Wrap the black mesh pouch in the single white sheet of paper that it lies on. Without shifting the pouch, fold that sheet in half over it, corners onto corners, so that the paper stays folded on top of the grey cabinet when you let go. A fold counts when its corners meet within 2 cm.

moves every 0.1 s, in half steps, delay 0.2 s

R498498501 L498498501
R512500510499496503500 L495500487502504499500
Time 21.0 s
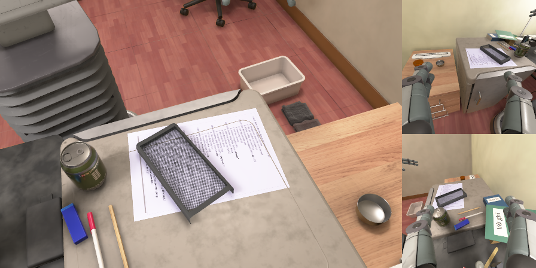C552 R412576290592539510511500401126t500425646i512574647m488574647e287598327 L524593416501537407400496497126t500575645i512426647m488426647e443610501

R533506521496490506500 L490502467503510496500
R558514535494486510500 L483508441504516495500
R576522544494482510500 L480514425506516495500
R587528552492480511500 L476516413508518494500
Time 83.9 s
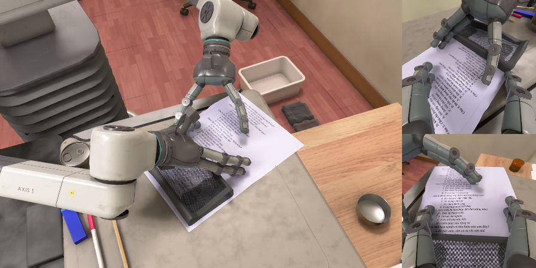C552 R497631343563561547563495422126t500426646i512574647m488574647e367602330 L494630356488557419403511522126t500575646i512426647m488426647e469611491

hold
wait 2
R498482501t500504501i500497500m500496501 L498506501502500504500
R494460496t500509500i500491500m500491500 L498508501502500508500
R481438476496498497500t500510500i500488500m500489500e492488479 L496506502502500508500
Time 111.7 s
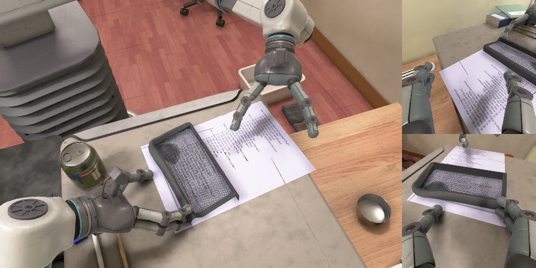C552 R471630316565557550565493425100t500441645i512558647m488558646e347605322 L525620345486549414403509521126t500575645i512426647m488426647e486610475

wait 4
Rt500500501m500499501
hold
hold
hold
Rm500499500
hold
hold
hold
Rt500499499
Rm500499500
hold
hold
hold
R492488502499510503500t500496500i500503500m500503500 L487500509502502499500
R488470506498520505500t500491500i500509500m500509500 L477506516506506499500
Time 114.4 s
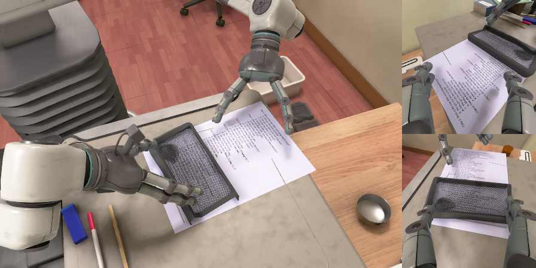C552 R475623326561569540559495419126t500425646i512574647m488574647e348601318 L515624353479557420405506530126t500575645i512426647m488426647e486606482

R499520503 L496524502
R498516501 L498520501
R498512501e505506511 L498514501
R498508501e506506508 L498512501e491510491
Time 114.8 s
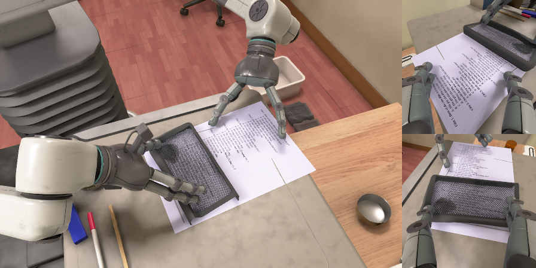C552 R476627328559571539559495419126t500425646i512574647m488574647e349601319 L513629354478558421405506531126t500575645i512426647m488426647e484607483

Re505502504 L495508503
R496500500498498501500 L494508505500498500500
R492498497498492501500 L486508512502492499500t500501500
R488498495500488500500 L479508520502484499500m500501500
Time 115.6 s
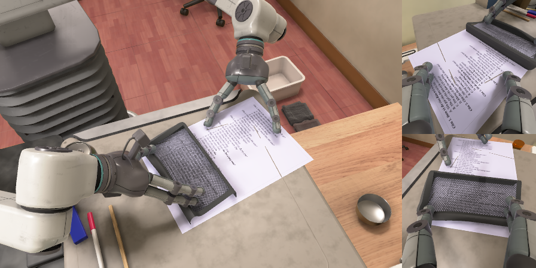C552 R474629327556571544565495424126t500425646i512574647m488574647e350601320 L510631358487557419402505520126t500573646i512426647m488424646e478608488

R492496497500492500500 L482508514502488499500t500503499m500503501
R494498496 L487506509
R497498499500498500500 Lm500504501
Lm500504502
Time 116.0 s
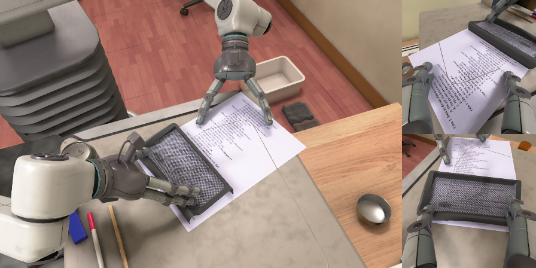C552 R472629326553571547570495429126t500425646i512574647m488574647e350600319 L506631361495557418401505510126t500574646i512426647m488425646e472607494

R498496501 Lt500503498
hold
L495506503500500500500m500504502
hold
Lm500505502
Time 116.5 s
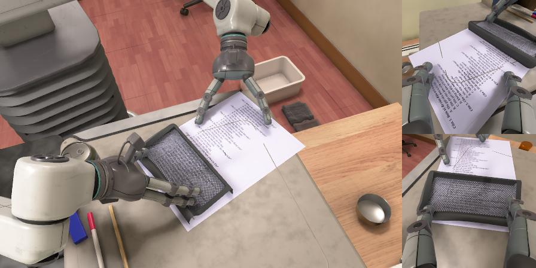C552 R472629326552571547571495429126t500425646i512574647m488574647e350600319 L506631361495557418401506510126t500575646i512426647m488425646e471607494

hold
hold
Lt500501500m500506502
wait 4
Lm500506502
Lt500500501
hold
hold
hold
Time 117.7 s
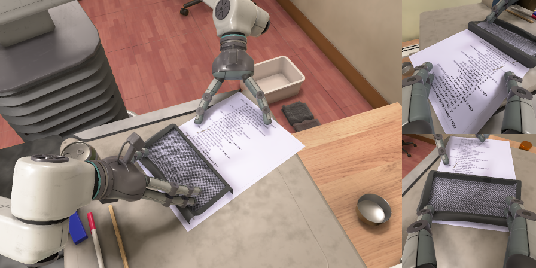C552 R472629326552571547570495429126t500425646i512574647m488574647e350600319 L506631361495557418401506510126t500576645i512426647m488426646e471607495

Lt500500499
hold
Lt500499499m500506503
hold
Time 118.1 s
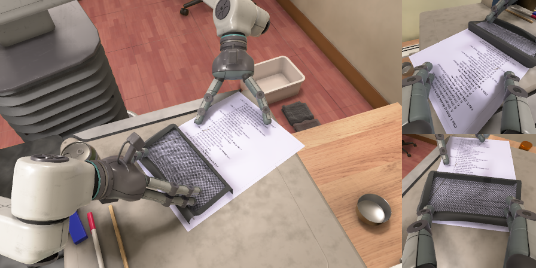C552 R472629326552571547570495429126t500425646i512574647m488574647e350600319 L506631361495557418401506510126t500576646i512426647m488426646e471607495

hold
hold
hold
Lm500507502
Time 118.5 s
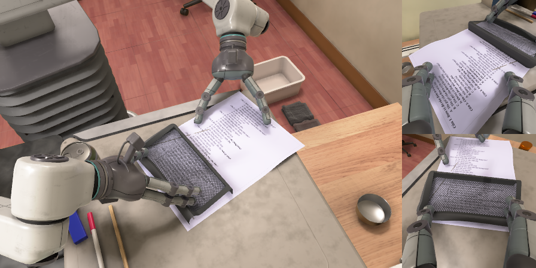C552 R472629326552571547570495429126t500425646i512574647m488574647e350600319 L506631361495557418401506510126t500576645i512426647m488425647e471607495

Lt500498501
hold
hold
Lt500497501
hold
hold
Lt500497502
hold
hold
hold
Lt500497501
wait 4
Lt500496502
hold
Lm500507503
hold
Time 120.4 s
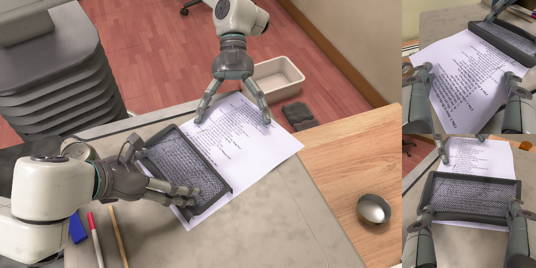C552 R472629326552571547570495429126t500425646i512574647m488574647e350600319 L506631361495557418401506510126t500575645i512426647m488426646e471607495

hold
R503498496 Lt500497501
R505498493
R504502495
R501508497
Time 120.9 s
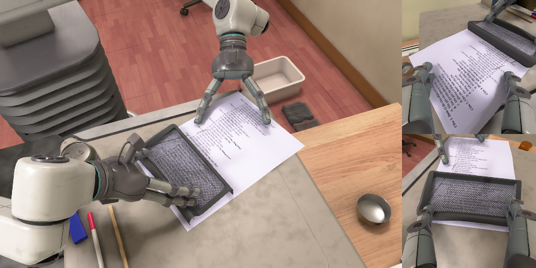C552 R472629326552571547570495429126t500425646i512574647m488574647e350600319 L506631361495557418401506510126t500575646i512426647m488426647e471607495

R498512501 Lm500507502
R497510499
Lm500507502
Lt500497501
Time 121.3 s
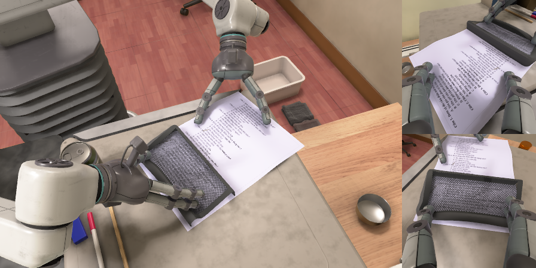C552 R473630325553571547571495429126t500425646i512574647m488574647e351600319 L506631361495557418401506510126t500575646i512426647m488426647e471607495

hold
hold
hold
Rt500501500 Lm500506502
Lt500497501
hold
Rt500501500
Lm500505502
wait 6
Rt500501501
Lm500505502
hold
hold
hold
Rt500502501 Lm500504502
hold
hold
Lm500504501
hold
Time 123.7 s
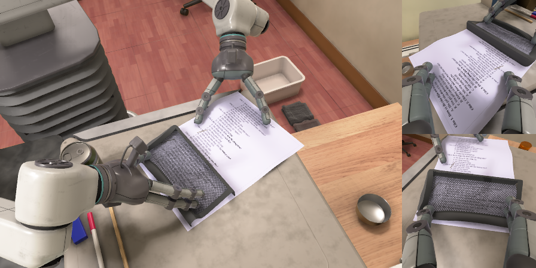C552 R473630325553570548571495430126t500425646i512574647m488574647e352600319 L506631361495557418401506510126t500575645i512426647m488426647e471607495

hold
Rt500502500
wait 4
Lt500498500
Rt500501501
Rm500499500
Lt500498501
hold
hold
R496508502 Lm500503501
Rm500499501
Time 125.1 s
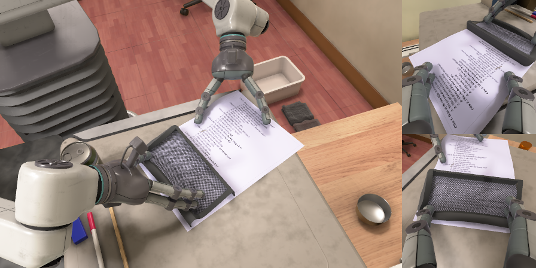C552 R473630325553570548571495429126t500425645i512574647m488574646e352600319 L506631361495557418401506510126t500575645i512426647m488426647e471607495

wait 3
Lt500498502m500503502
Lt500497502
hold
Rm500498501
hold
Lm500503501
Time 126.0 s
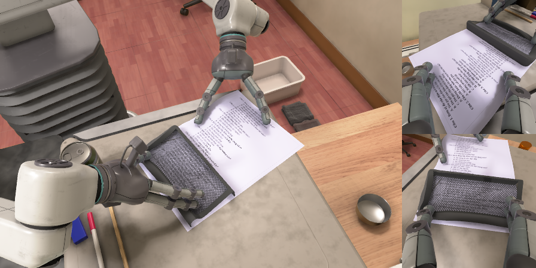C552 R473630325553570547571495429126t500425646i512574647m488574647e351600319 L506631361495557418401506510126t500574646i512426647m488426647e471607495

hold
Lt500498500
hold
Lt500499500
Lm500503500
Rm500497501
hold
Lm500502501
hold
Lt500498501
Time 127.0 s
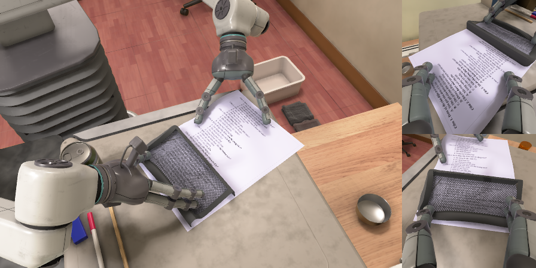C552 R473630325553570547571495429126t500425645i512574647m488574647e351600319 L506631361495557418401506510126t500575645i512426647m488426646e471607495

hold
Lt500498501
hold
hold
hold
Lt500498501
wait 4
Rm500496501 Lm500502502
hold
Lt500499500
hold
hold
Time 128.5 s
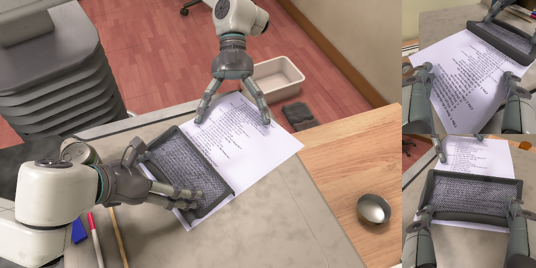C552 R473630325553570547571495429126t500425645i512574647m488574646e351600319 L506631361495557418401506510126t500574646i512426647m488426647e471607495

Lm500502500
hold
Rm500496502
Lt500498501
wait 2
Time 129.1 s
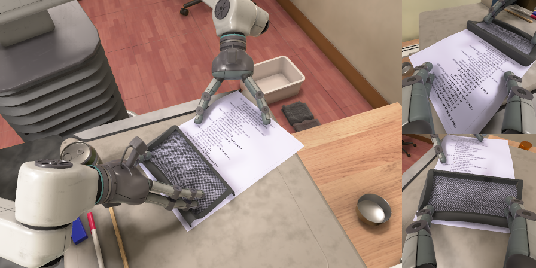C552 R473630325553570547571495429126t500425645i512574647m488574646e351600319 L506631361495557418401506510126t500575645i512426647m488426647e471607495

Lt500498501
hold
Lt500497501
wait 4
Lm500503501
hold
hold
hold
Rt500502501
Lt500497502
Rm500495502 Lt500496502
hold
Lt500497501
hold
Rt500503501 L500500500
L500490500t500498501
L503486505502506499500
L506486512501520502500t500501500
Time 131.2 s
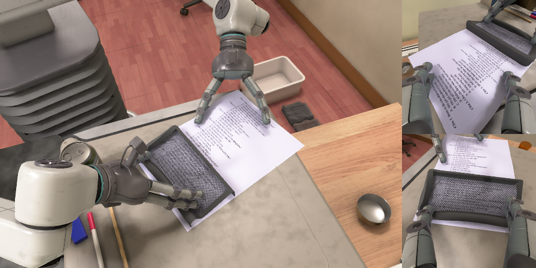C552 R473630325553570547571495429126t500424645i512574647m488574647e351600319 L506631361494557418401506511126t500574646i512426647m488426646e471607495

L511492521501530502500t500502499m500499500
L512496523501532502500
L512498523501534502500t500502499m500498499
L511498521501534502500t500501499
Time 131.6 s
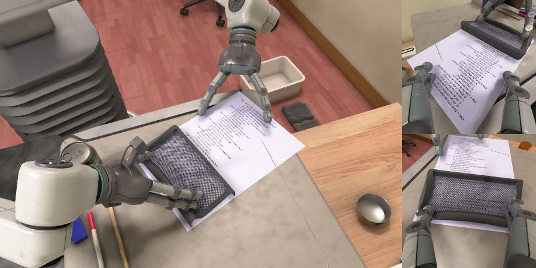C552 R473630325553570547571495429126t500425645i512574647m488574647e351600319 L507629363485558420403505522126t500574647i512426647m488428647e475605495

L510500520500532504500
L507506514500524504500
L501508506502514504500
L495504498
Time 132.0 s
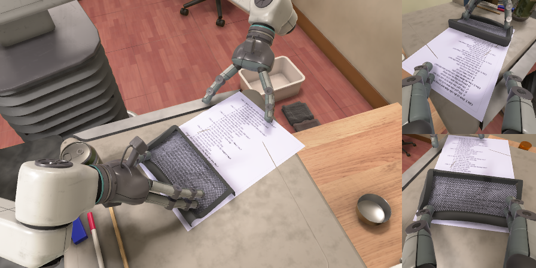C552 R473630325553570547571495429126t500425645i512574647m488574647e351600319 L509629368463557427411502546126t500575645i512426647m488426646e481603492

L487502493
L480502488m500501501
L474502484501496502500
L472502481500492500500m500504502
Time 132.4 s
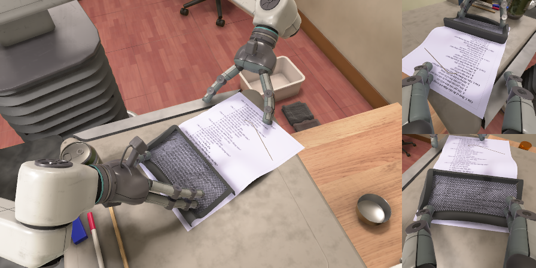C552 R473630325553570547571495429126t500425645i512574647m488574647e351600319 L508630368460557428413502550126t500575645i512426647m488424645e483602490

L474502480500482500500m500505502
L477502478501474502500m500506503
L482500478501468502500m500506503e474514506
L485500479501466502500m500507503e474512506
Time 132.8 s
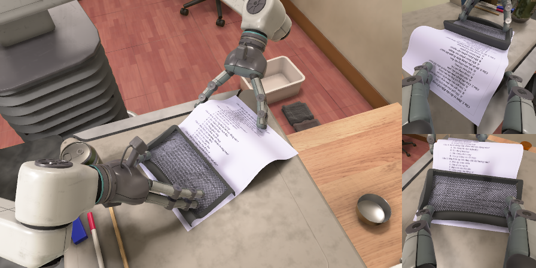C552 R473630325553570547571495429126t500425645i512574647m488574647e351600319 L505630365465557426410503544126t500575645i512426647m488423645e481604491

L498498487499472498500m500507503
L515492503494486492500m500508502
L544490520487494491500m500506502
L570492532482498496500m500501500
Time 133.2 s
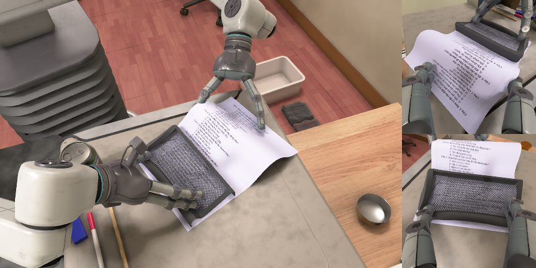C552 R473630325553570547571495429126t500425645i512574647m488574647e351600319 L504630361483557420403504523126t500575645i512426647m488427647e476605493

L589496529485500501500m500496499
L596496512
L594494481
L582490449m500498499e566506431
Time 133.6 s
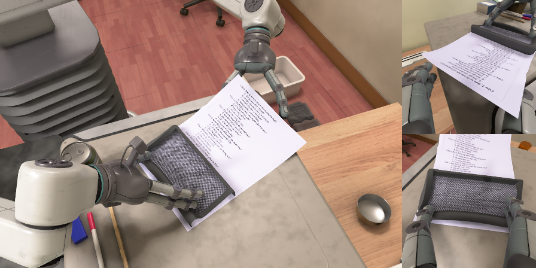C552 R473630325553570547571495429126t500425645i512574647m488574647e351600319 L518629366485549414403509522126t500575645i512426647m488429648e473607494

L562478437
L535458446
R496508500 L510442461
Rm500496501 L488436472
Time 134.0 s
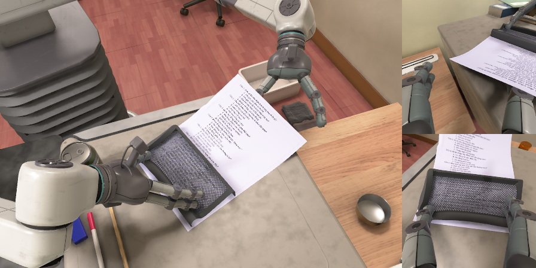C552 R473630325553570547571495429126t500425645i512574647m488574647e351600319 L534627356485549414403508522126t500575645i512426647m488426647e484608482

L473442478
L460446475
L453454470
L444460466502500499500
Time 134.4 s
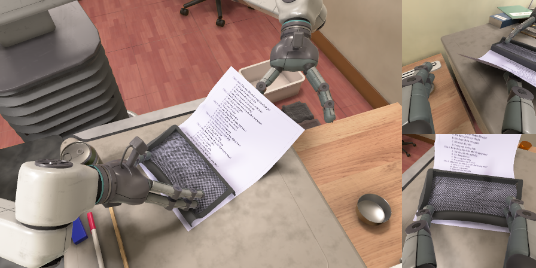C552 R473630325553570547571495429126t500425645i512574647m488573647e351600319 L532615351485549414403509522126t500575645i512426647m488426647e491604479

L455474474
L473486487502500499500
L492496497
hold
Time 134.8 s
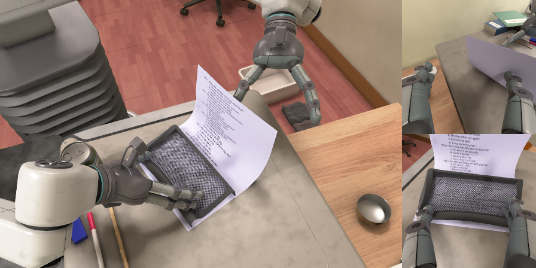C552 R473630325553570547571495429126t500425645i512574647m488573647e351600319 L523609345486550415403509522126t500575645i512426647m488426647e494602478

Rm500497502
hold
hold
Rm500498501
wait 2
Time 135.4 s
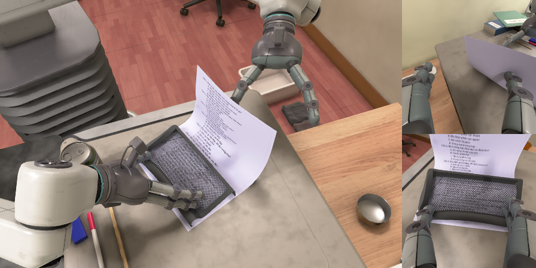C552 R473630325553570547570495429126t500425645i512574647m488573647e351600319 L522609344486550415403509522126t500575645i512426647m488426647e494602478

hold
Rm500499500
hold
hold
Rt500502501
Rm500499500
hold
Rm500499500
Rm500500501
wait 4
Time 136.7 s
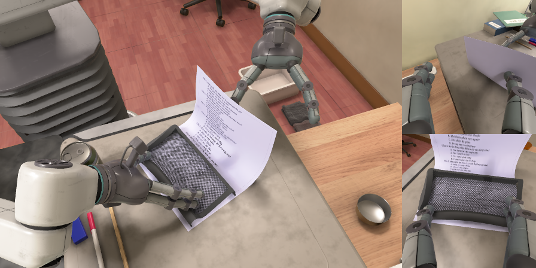C552 R473630325553570547571495429126t500425646i512574647m488573647e351600319 L522609344486550415403509522126t500575645i512426647m488426647e494602478

Rm500500499
Rt500501500
Rm500501499
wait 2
Rt500502501
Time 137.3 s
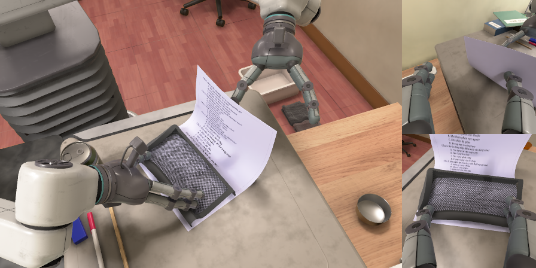C552 R473630325553570547571495429126t500425645i512574647m488573646e351600319 L523609344486550415403509522126t500575645i512426647m488426647e494602478

hold
hold
Rt500503501m500501500
hold
hold
Rt500503501m500501500
hold
Rt500503502
Rt500503502
hold
R498508501
hold
Rt500503501
hold
hold
Rt500502500
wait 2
Rt500501501
Rt500501501m500500501
hold
Rt500502501
hold
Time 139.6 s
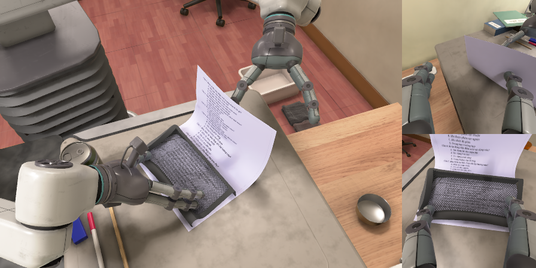C552 R473630325553571547570495429126t500425646i512574647m488574647e351600319 L523609344486550415403509522126t500575645i512426647m488426647e494602478

Rm500500499
Rt500501500
Rm500500499
hold
Rm500499500
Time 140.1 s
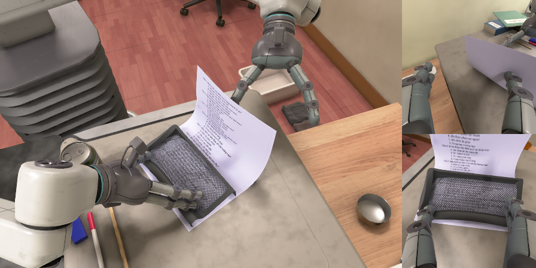C552 R473630325553571547570495429126t500425646i512574647m488574647e351600319 L523609344486550415403509522126t500575645i512426647m488426647e494602478

hold
hold
Rt500502501
Rm500499501
hold
Rt500503501
hold
hold
Rm500498501
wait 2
Rt500503502
hold
Rm500498501
hold
Rt500503501
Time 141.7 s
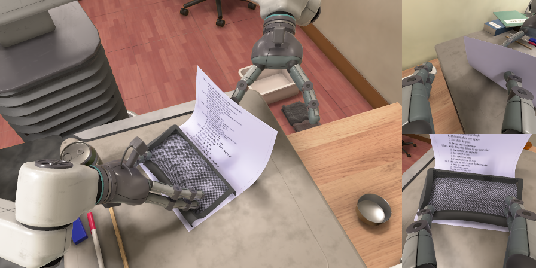C552 R473630325553571548571495429126t500426646i512574647m488574647e351600319 L522609344486550415403509522126t500575645i512426647m488426647e494602478

hold
hold
Rt500502501
Rt500502500
hold
Rt500502500
Rm500497501
Rt500501501
hold
hold
Rt500502501
hold
hold
Rm500498500
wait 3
Rm500498501
Rt500501500
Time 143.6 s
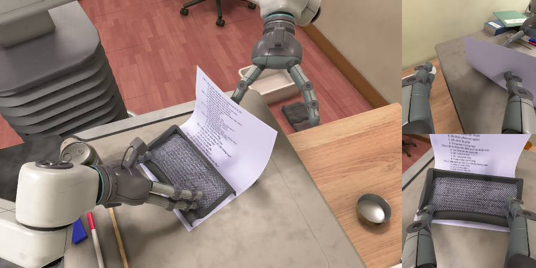C552 R473630325553571548571495429126t500425645i512574647m488574646e351600319 L523609344486550415403509522126t500575645i512426647m488426647e494602478

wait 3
Rm500499502
Rt500502501
hold
Rt500502501
hold
Rt500502501m500499500
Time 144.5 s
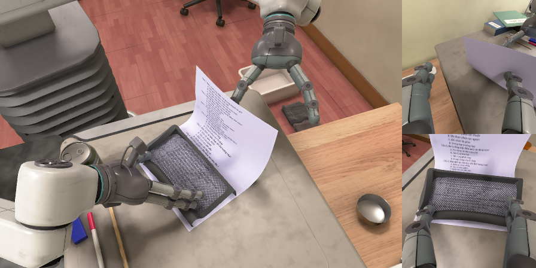C552 R473630325553571547570495429126t500425646i512574647m488574647e351600319 L522609344486550415403509522126t500575645i512426647m488426647e494602478

hold
Rt500503501
hold
Rm500499500
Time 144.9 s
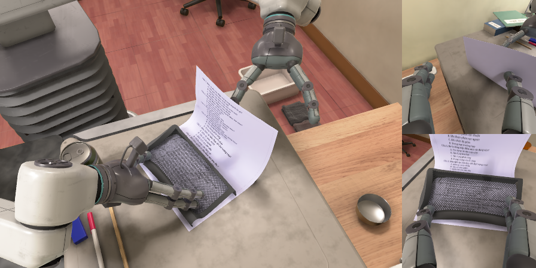C552 R473630325553571547570495429126t500425646i512574647m488574647e351600319 L522609344486550415403509522126t500575645i512426647m488426647e494602478

hold
hold
Rm500498500
L487498493
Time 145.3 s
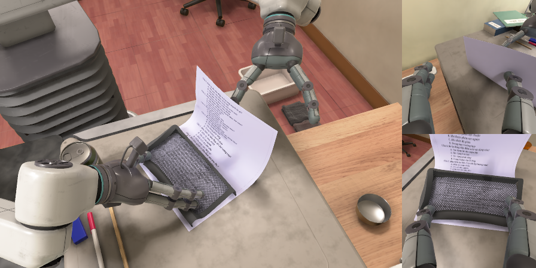C552 R473630325553571547570495429126t500426646i512574647m488574647e351600319 L522609344486550415403509522126t500575645i512426647m488426647e494602478

L466500477503500501500e503504483
L451508466504500500500e503508479
Rt500504502 L452520468
L467534479
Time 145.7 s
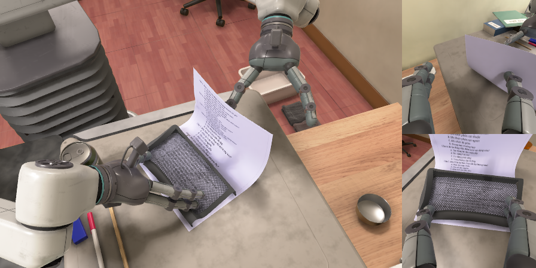C552 R473630325552571548571495429126t500426646i512574647m488574646e351600319 L520609343486551415403508522126t500575645i512426647m488426647e494602477

L485540492502500499500
L502542504504500498500
L519540515
Rt500503501m500498501 L521532519
